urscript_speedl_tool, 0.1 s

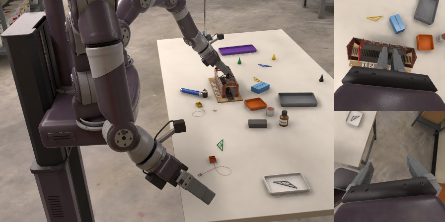R 27 600 706, 67 74 5, 42 -32 -85, 94. L 217 756 1694, 65 76 5, 7 0 -100, 15. Base. Camera 1660, -3 49 87, 100 6 0

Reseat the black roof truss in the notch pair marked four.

speedl(in_tool([0.000, 0.000, 0.000, 0.00, 0.00, 0.00]), a=5) # right
rq_move(0) # right
speedl(in_tool([-0.041, -0.003, 0.042, 0.00, 0.00, 0.00]), a=5) # left
rq_move(213) # left
set_base([0.000, 0.000, 0.00])
